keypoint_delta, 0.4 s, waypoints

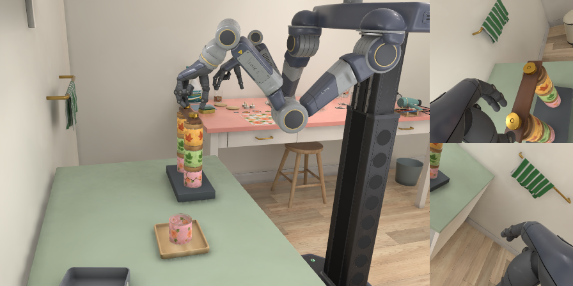R 72 286 1624, 0 100 0, -96 0 -28, 96, tips 15 -12 123, 23 106 124, 6 106 125, -10 40 66, -22 39 60. L -57 246 1090, 0 100 -1, 89 -1 -45, 42, tips 15 -18 124, 24 -75 126, 6 -75 125, -10 -40 67, -21 -39 60. Base. Camera 1344, 1 32 95, 100 -3 0

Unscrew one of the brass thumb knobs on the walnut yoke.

R500500500500500500500500500t500500500i500500500m500500500r500500500l500500500 L500520502462500475538500525t500496500i500503500m500502500r500500499l500500500 B500500500
